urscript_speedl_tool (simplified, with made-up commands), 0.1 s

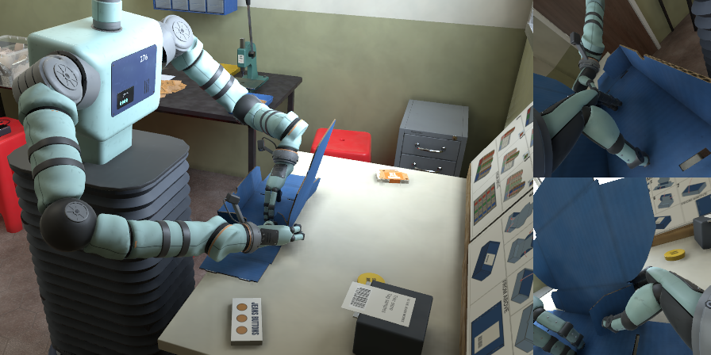R 58 645 974, 31 38 87, 94 0 -33, 37, tips 12 7 104, 18 57 105, 4 57 105. L 28 669 1096, 0 100 -3, 28 3 96, 81, tips 13 10 102, 18 -89 104, 3 -90 105. Base. Camera 1462, 1 47 88, 100 -2 0

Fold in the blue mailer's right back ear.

right: speedl(in_tool([-0.002, -0.006, 0.004, 0.00, 0.00, 0.00]), a=5)
right: rq_move(168)
right: set_thumb([0.000, 0.035, -0.010])
right: set_index([0.002, -0.040, -0.010])
right: set_middle([0.000, -0.038, -0.009])
left: speedl(in_tool([0.000, 0.000, 0.000, 0.00, 0.00, 0.00]), a=5)
left: rq_move(27)
left: set_thumb([0.000, 0.000, 0.000])
left: set_index([0.000, 0.000, 0.000])
left: set_middle([0.000, 0.000, 0.000])
set_base([0.000, 0.000, 0.00])
